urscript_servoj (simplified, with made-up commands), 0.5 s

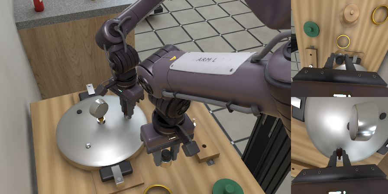R joints 41 10 -64 65 -76 -48 84, 445 -19 86, 0 0 -100, 67 -74 0, 17. L joints 90 55 -125 117 -58 -15 -105, 358 235 182, 0 0 -100, 96 29 0, 33. Torso joints 945. Base. Camera 437 628 779, -6 -71 -70, -100 8 0
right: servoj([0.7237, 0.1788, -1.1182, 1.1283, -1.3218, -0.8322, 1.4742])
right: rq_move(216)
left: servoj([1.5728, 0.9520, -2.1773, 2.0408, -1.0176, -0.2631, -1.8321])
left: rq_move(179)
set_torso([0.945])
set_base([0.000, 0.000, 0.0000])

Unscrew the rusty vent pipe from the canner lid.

right: servoj([0.8801, 0.2069, -1.3873, 1.1568, -1.2704, -0.6153, 0.5655])
right: rq_move(255)
left: servoj([1.5763, 0.9542, -2.1760, 2.0447, -1.0217, -0.2616, -1.8298])
left: rq_move(255)
set_torso([0.944])
